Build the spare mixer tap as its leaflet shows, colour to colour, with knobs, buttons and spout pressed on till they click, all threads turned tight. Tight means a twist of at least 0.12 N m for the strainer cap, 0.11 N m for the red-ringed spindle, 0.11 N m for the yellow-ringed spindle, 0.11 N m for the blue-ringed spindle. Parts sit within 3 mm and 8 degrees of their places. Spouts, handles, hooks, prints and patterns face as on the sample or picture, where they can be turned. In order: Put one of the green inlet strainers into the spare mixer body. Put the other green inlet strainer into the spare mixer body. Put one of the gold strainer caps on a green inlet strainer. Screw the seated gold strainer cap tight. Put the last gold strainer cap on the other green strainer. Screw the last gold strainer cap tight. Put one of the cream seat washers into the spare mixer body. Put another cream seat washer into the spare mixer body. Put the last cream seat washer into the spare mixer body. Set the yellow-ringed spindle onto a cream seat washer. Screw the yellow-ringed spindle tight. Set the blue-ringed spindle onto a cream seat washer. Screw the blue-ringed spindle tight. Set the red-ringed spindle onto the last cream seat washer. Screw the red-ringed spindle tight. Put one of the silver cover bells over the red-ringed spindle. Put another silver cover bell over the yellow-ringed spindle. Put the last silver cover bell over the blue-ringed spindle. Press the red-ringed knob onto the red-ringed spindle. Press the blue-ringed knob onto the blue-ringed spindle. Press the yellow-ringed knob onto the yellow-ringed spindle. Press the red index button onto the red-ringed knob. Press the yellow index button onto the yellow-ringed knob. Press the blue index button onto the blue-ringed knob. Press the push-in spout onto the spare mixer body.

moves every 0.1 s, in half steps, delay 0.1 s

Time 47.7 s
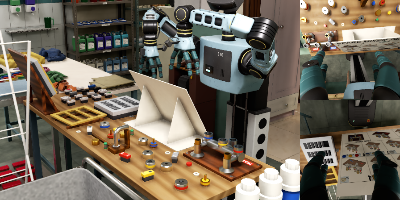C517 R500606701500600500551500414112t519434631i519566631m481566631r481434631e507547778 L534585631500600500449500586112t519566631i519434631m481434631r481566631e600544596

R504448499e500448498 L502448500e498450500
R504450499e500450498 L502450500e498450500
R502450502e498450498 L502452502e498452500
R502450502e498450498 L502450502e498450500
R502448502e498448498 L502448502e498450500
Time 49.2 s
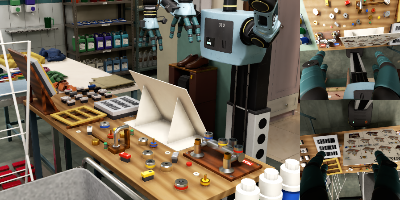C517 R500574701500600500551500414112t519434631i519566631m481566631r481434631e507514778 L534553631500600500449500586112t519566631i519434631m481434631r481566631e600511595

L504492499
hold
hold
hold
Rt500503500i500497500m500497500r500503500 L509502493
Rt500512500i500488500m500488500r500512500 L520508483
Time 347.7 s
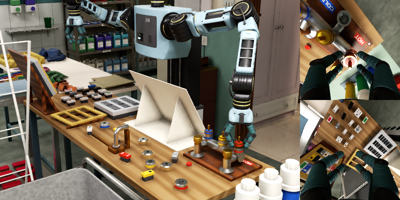C517 R400578768500600500597500475027t519478631i519522631m481522631r481478631e441555824 L579639570500600500600500495033t518524631i519475631m481475631r481525631e590533626

L500498502500350500500t500496499i500506498m500506498r500494498e486484488
L500498502500358500500t500497500i500504500m500503500r500496500
L500500502500400502500t500489500i500510500m500510500r500490500
L500500502500448502500t500498500i500504500m500504500r500496500
Lt500498501i500502501m500502501r500498501
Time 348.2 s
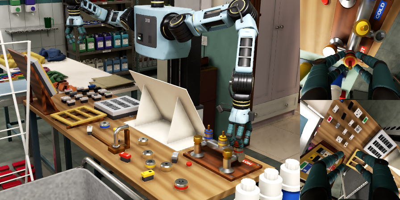C517 R400578768500600500597500475027t519478631i519522631m481522631r481478631e441555824 L579639570500600500555500584019t518518630i519483630m481482630r481517630e587529623

Lt500496500m500504500r500502500
Lt500496500
Lt500495500m500504500
Lt500499499i500505498m500503498r500494498
Lt500496497i500510496m500508496r500489496
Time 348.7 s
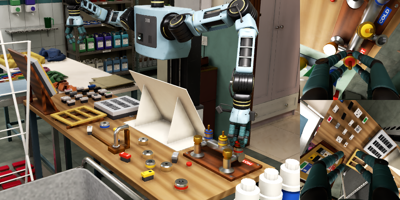C517 R400578768500600500597500475027t519478631i519522631m481522631r481478631e441555824 L579639570499600500548500588012t518513631i519485631m481487631r481517631e587529623

Lt500493496i500514494m500512494r500485495
L500498500500508500500i500511496m500512495r500488496
L500498500500550500500
L500498500500598500500r500489496e511512511
L500498502498632500500t500493498i500510496m500511496r500488495
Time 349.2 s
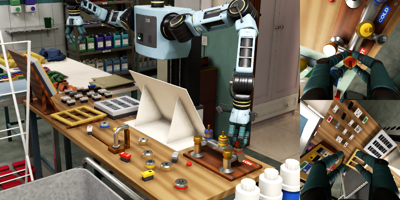C517 R400578768500600500597500475027t519478631i519522631m481522631r481478631e441555824 L579639570499600500551500586006t519512630i519489630m481489630r481513630e587530623

L500498502498646500500t500492497i500512495m500512495r500487494e518518518
L500498502498648500500t500491497i500513494m500514494r500485494
L500498500500650500500e514516514
L500498500500648500500i500514494r500485494
L500498500500648500500m500514494e512518513
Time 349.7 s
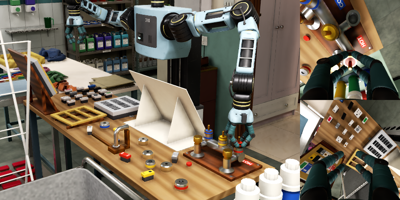C517 R400578768500600500597500475027t519478631i519522631m481522631r481478631e441555824 L579640570499600500600501494004t519510630i519489630m481490630r481511630e590533626

L500498500498650500500
L500498500498650500500e512516515
L500498500498650500500
L500498500498648500500e509516511
L500498500498648500500
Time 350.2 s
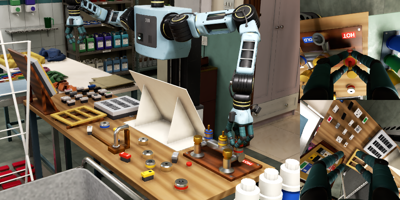C517 R400578768500600500597500475027t519478631i519522631m481522631r481478631e441555824 L579640570500600500539500408004t520510630i519489630m481490630r481511630e592537628

L500498500500650500500t499492497i501515493m501515493e510518513
L500498500500650500500
L500498500500650500500
L500498500498648500500e505510505
L500498500498650500500
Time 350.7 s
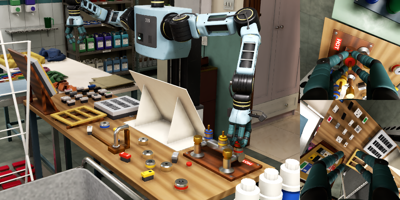C517 R400578768500600500597500475027t519478631i519522631m481522631r481478631e441555824 L579640570500600501434500424004t519510630i519489630m481490630r481511630e594540630

L500498500498650500500e507512511
L500498500500650500500
L500498500500648500500i501515493r501485493e505512507
L498498500500648500500
L498498500500650500500e505512509
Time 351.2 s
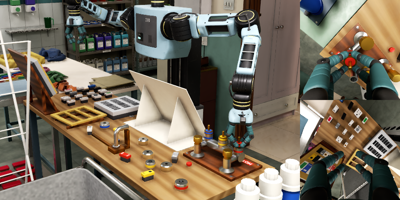C517 R400578768500600500597500475027t519478631i519522631m481522631r481478631e441555824 L579640570500600500403500526004t519510630i519490630m481490630r481511630e595542631

L498498500500650500500
L498498500500650500500
L500498502500640500500t499494497i501511495m501511495r501489495e502506504
L500498502500600500500t500498499i500504498m500504498r500496498
Lt500501500i500499500m500499500r500501500
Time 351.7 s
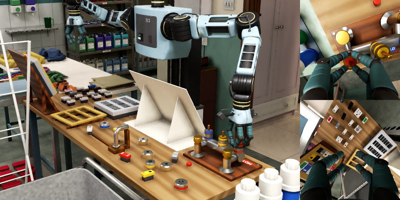C517 R400578768500600500597500475027t519478631i519522631m481522631r481478631e441555824 L579640570500600500480500598004t519510630i519489630m481490630r481511630e596543632

Lt500503500i500497500m500497500r500503500
Lt500505500i500495500m500495500r500505500
Lt499514500i500487500m500486500r500513500
L498498500500500500500t499516501i500485501m500484501r500515501
Lt499510501r500510501
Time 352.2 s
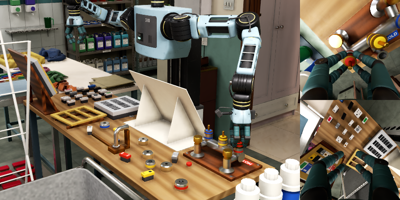C517 R400578768500600500597500475027t519478631i519522631m481522631r481478631e441555824 L579640570500600500502500600016t519516630i519484630m481485630r481517630e596544633

Lt500503500i500496500m500495500r500503500
Lt500499500m500500501
Li500502500m500502500r500499500
hold
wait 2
L500500502500452500500
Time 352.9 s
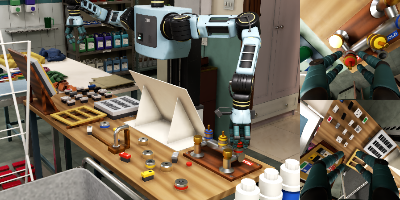C517 R400578768500600500597500475027t519478631i519522631m481522631r481478631e441555824 L579639570500600500502500600034t519525631i519475631m481475631r481525631e596544633

L502500502500402500500e500498500
L500498502500362500500
L500498500500352500500
L500498500500352500500e498494496
L500500500500352500500
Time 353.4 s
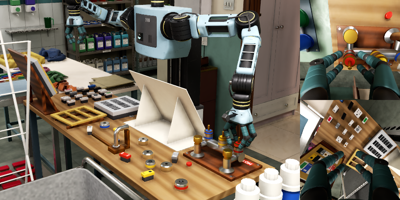C517 R400578768500600500597500475027t519478631i519522631m481522631r481478631e441555824 L579639570500600500431500572034t519525631i519475631m481475631r481525631e595543632

L500500502500352500500
L500500502500350500500e498490498
L500498502500350500500
L500498500500350500500
L500498500500352500500e495488495
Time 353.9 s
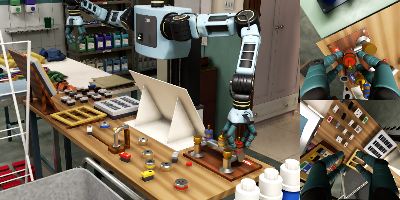C517 R400578768500600500597500475027t519478631i519522631m481522631r481478631e441555824 L579639570500600500405500470034t519525631i519475631m481475631r481525631e595541631

L500500500500352500500
L500500500500352500500e495490495
L500498502500350500500
L500498502500350500500e495490495
L500498502500350500500
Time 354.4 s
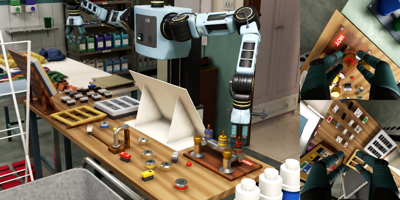C517 R400578768500600500597500475027t519478631i519522631m481522631r481478631e441555824 L579639570500600500485500401034t519525631i519475631m481475631r481525631e593538629

L500500502500352500500e493488491
L500500502502352500500
L500500500502352500500e491486489
L500498500500350500500
L500498500500350500500e491486491
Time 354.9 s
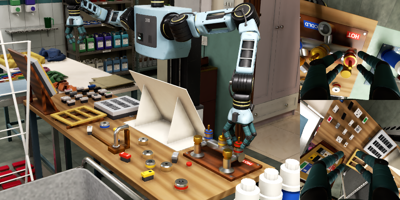C517 R400578768500600500597500475027t519478631i519522631m481522631r481478631e441555824 L579639570500600500582500443034t519525631i519475631m481475631r481525631e592535627

L500498502500350500500t500496500i500504500m500504500r500496500
L500500502500352500500t500498500i500505499m500505499r500495499e491488491
L500500502500352500500t500497500i500503500m500504500r500496500
L500500500500352500500t500497500i500506499m500506499r500494499
L500498500500358500500t500496500i500503500m500503500r500496500e486484488
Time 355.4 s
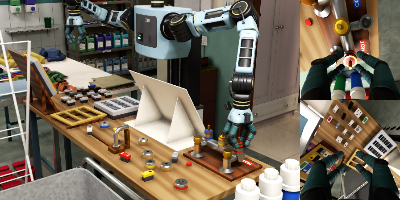C517 R400578768500600500597500475027t519478631i519522631m481522631r481478631e441555824 L579639570500600500587500549027t519522631i519479631m481479631r481521631e589532625

L500498500500400500500t500489500i500510500m500510500r500490500
L500498502500448500500t500498500i500503500m500503500r500497500
Lt500494498i500510497m500510497r500490497
Lt500491496i500515494m500516494r500484494
Lt500491497i500513495m500513495r500486495
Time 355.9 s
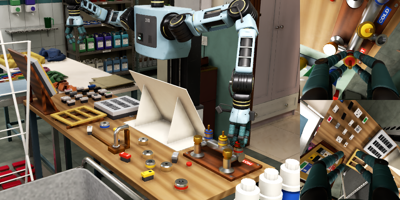C517 R400578768500600500597500475027t519478631i519522631m481522631r481478631e441555824 L579639570500600500548500587012t519515630i519487630m481487630r481514630e587530623

Lt500495499i500510497m500510497r500489496
hold
L500498502498508500500
L500500502500550500500t500495498i500510496r500489496
L500500502500596500500m500510496
L500500502500632500500e514516512
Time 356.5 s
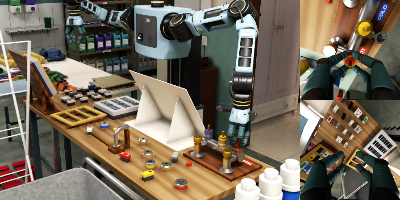C517 R400578768500600500597500475027t519478631i519522631m481522631r481478631e441555824 L579639570500600500561500579007t519512629i519489630m481489630r481512630e588530623

L500500502500646500500t499494498i500512495m500511495r500487495
L500500502500650500500t499493498i500514494m500513494r500486494e516522514
L500500502500650500500t499492497i500515493m500514493r500484492
L500500500500648500500r500484493e514520514
L500500500500648500500t500492497i500515493m500515493
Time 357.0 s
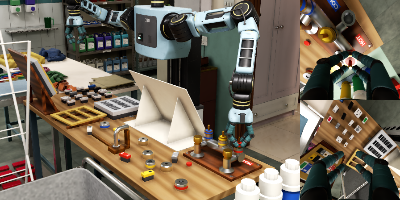C517 R400578768500600500597500475027t519478631i519522631m481522631r481478631e441555824 L579639570500600500599500483006t519511629i519489630m481490630r481511630e590533626

L500500500500648500500e512518513
L500500500500650500500
L500500500500650500500e509516511
L500500500500650500500
L500500500500650500500e509518511
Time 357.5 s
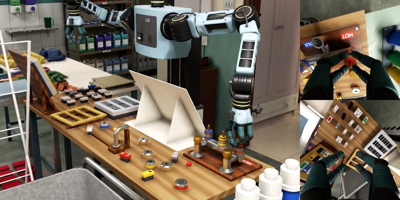C517 R400578768500600500597500475027t519478631i519522631m481522631r481478631e441555824 L579639570500600500529500404005t519511629i519489630m481490629r481511630e593537628

L500500500500650500500
L500500500498648502500
L500500500500648502500e505510507
L500500500500648500500
L500500500500650500500e505514505
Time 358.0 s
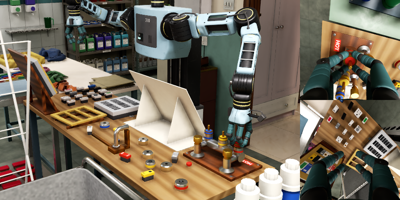C517 R400578768500600500597500475027t519478631i519522631m481522631r481478631e441555824 L579639570500600500435500424005t519511629i519489630m481490629r481511630e594540630

L500500500498650500500
L500500500500650500500e507516511
L498500500500650500500
L498500500500650500500
L498500500500650500500e502508504
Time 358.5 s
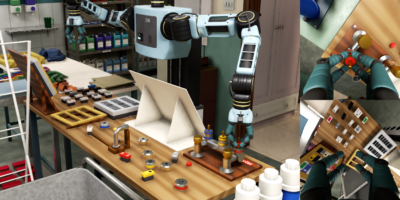C517 R400578768500600500597500475027t519478631i519522631m481522631r481478631e441555824 L579639570500600500407500536005t519511629i519489630m481490629r481511630e595542632

L498500500500648500500
L498500500500648500500
L498498500500640500500t499494498i500512495m500511496r500488495e502508504
L500498500500600500500t500498500i500504499m500504499r500496499
L500500502500552500500t500501500i500499500m500499500r500501500
